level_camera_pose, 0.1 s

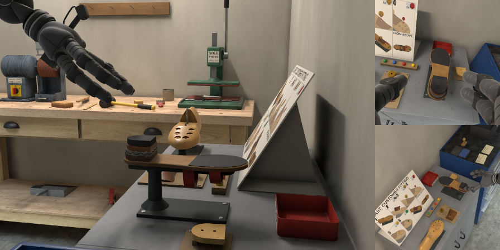R -140 77 769, 78 60 -16, -13 -10 -99, 93, tips 0 -63 177, 15 52 178, -15 52 178. Base. Camera 316, 0 19 98, 100 -1 0
R465519442578560484487490401093t500500500i500500500m500500500 B500500500

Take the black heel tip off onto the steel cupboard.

R470527439571569484493485401079t500509500i500495500m500495500
